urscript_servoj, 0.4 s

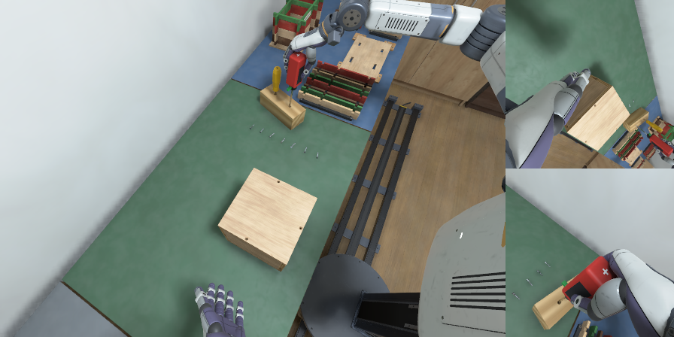R joints 59 77 -59 91 84 -51 8, 582 -456 231, 3 11 -99, 99 10 4, 33, tips 27 24 124, 20 75 126, 4 69 124, -12 65 122, -27 68 109. L joints 28 79 -36 132 92 -44 130, 438 169 283, 19 -97 -15, -36 -21 91, 30, tips 55 -104 75, 27 -144 97, 4 -154 102, -18 -145 97, -40 -123 85. Torso joints 799. Base. Camera 376 175 773, 26 -40 -88, -87 -49 -3
servoj([1.0238, 1.3353, -1.0278, 1.5834, 1.4687, -0.8886, 0.1355]) # right
rq_move(167) # right
set_thumb([0.027, 0.024, 0.124]) # right
set_index([0.020, 0.075, 0.126]) # right
set_middle([0.004, 0.069, 0.124]) # right
set_ring([-0.012, 0.065, 0.122]) # right
set_little([-0.027, 0.068, 0.109]) # right
servoj([0.4955, 1.3866, -0.6299, 2.3013, 1.6118, -0.7752, 2.2613]) # left
rq_move(175) # left
set_thumb([0.055, -0.104, 0.075]) # left
set_index([0.027, -0.144, 0.097]) # left
set_middle([0.004, -0.154, 0.102]) # left
set_ring([-0.018, -0.145, 0.097]) # left
set_little([-0.040, -0.123, 0.085]) # left
set_torso([0.799])
set_base([0.000, 0.000, 0.0000])

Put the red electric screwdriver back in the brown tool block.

servoj([0.9770, 1.3290, -1.0536, 1.5712, 1.4598, -0.8149, 0.1295]) # right
rq_move(207) # right
set_thumb([0.025, 0.061, 0.109]) # right
set_index([0.020, 0.048, 0.118]) # right
set_middle([0.004, 0.058, 0.121]) # right
servoj([0.4942, 1.3894, -0.6294, 2.3022, 1.6138, -0.7728, 2.2599]) # left
rq_move(174) # left
set_thumb([0.056, -0.104, 0.075]) # left
set_middle([0.004, -0.153, 0.102]) # left
set_ring([-0.018, -0.145, 0.098]) # left
set_little([-0.040, -0.124, 0.084]) # left
set_base([0.000, 0.000, -0.0001])
